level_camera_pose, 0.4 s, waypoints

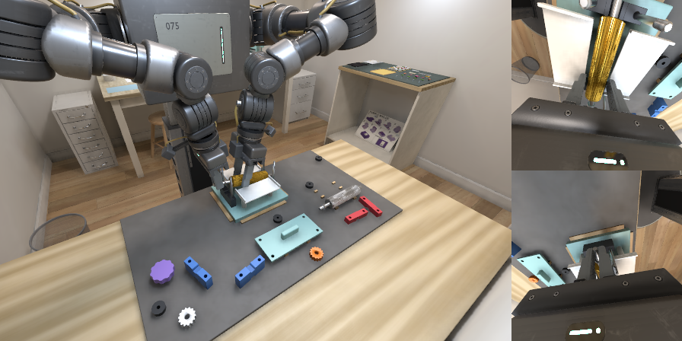R -96 399 482, 13 99 8, -54 0 84, 9. L -36 413 521, -18 98 -11, 53 0 -85, 38. Base. Camera 497, 1 59 80, 100 -1 0
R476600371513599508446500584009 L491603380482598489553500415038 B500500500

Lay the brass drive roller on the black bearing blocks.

R476599371513599508447500584000 L494598381482598489554500416038
